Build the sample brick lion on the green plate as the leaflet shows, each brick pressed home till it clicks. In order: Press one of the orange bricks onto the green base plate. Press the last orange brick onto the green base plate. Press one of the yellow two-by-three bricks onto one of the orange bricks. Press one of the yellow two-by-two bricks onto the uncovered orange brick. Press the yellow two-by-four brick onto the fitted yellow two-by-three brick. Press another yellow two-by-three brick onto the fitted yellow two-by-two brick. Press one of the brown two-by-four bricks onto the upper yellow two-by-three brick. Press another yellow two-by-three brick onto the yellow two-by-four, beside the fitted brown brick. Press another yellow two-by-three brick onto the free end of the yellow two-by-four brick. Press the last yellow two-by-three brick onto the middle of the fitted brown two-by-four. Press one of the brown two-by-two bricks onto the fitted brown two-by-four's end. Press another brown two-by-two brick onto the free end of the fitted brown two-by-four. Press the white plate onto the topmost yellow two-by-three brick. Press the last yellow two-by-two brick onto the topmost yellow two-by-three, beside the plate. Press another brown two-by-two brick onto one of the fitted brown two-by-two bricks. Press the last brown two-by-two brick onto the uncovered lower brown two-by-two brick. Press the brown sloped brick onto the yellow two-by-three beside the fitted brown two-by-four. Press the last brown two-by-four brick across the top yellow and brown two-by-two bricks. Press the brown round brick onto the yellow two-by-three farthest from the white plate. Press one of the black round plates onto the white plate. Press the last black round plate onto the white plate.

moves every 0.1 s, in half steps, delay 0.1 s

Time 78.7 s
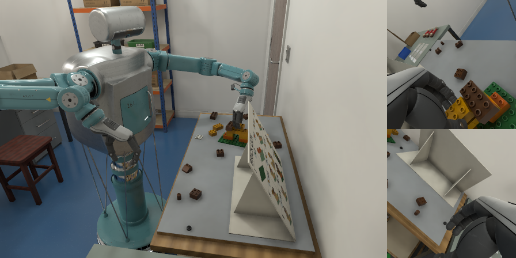C528 R445608412500600500598500481043t515518625i521576625m504576625e349554414 L550638521502600498547501588026t516474624i521433625m504433625e517586595

L498512501
L498516501
L498522501
L498526501
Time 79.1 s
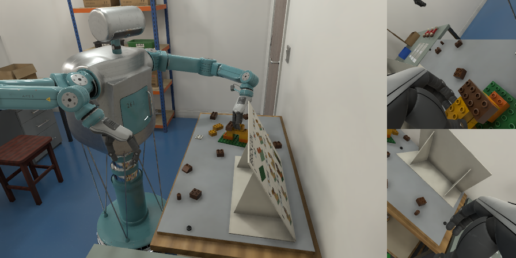C528 R444608412500600500598500481043t515518625i521576625m504576625e349554414 L550639521503600497547501588026t516474624i521433625m504433625e517587595

L500524500
hold
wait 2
L498510501
L498502501
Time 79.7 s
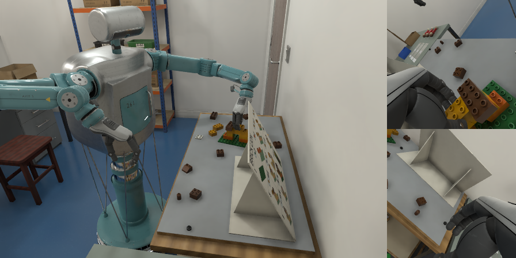C528 R444608412500600500598500481043t515518625i521576625m504576625e349554414 L550639521503600497547501588026t516474624i521433625m504434625e517587595

L498502501
L498502501t501483495i500510497m500506498
L500500500t500494499i500504499m500502499
Lt500501500i500499500m500499500
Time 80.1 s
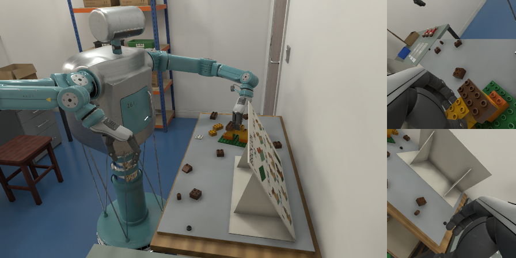C528 R445608412500600500598500481043t515518625i521576625m504576625e349554414 L550639521502600498547501588028t515475624i521432625m504432625e517587595

L500498500t500501500i500499500m500499500
L500494500t500502500i500498500m500498500
L507478500500496500500t500502500i500498500m500498500
L514466500500490500500t500504500i500496500m500495500
L522472500500478500500i500496500
